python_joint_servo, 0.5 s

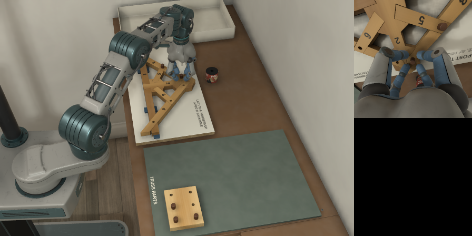R joints -16 -40 54 52 0 74 16, 512 473 56, 0 0 -100, 77 63 0, 33, tips 0 -27 157, 26 0 158, 0 25 157, -26 0 157. Torso joints 583. Base. Camera 472 -750 1115, 1 68 -73, 100 -3 -2
arm.servo_j([-0.271, -0.702, 0.941, 0.902, 0.004, 1.300, 0.283])
arm.gripper.move(0.033)
arm.move_thumb(0.000, -0.027, 0.157)
arm.move_index(0.026, 0.000, 0.158)
arm.move_middle(0.000, 0.025, 0.157)
arm.move_ring(-0.026, 0.000, 0.157)
torso.move(0.583)
base.move(0.000, 0.000, 0.000)

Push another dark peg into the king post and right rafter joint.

arm.servo_j([-0.222, -0.758, 0.869, 0.962, 0.007, 1.280, 0.295])
arm.gripper.move(0.031)
arm.move_thumb(0.000, -0.023, 0.157)
arm.move_index(0.022, 0.000, 0.158)
arm.move_middle(0.000, 0.024, 0.157)
arm.move_ring(-0.024, 0.000, 0.157)
